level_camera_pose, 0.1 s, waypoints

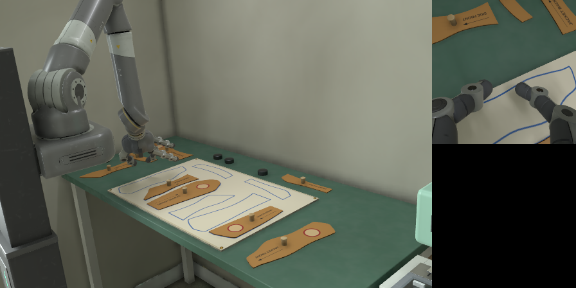R -330 581 1663, -11 77 63, 97 -5 23, 32, tips 0 -29 176, 30 125 157, 0 27 178, -30 125 157. Base. Camera 660, -3 31 95, 100 8 0
R418645666489577563597495523032t500500500i500500500m500500500r500500500 B500500500

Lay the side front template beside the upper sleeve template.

R413645670479576561593496537032
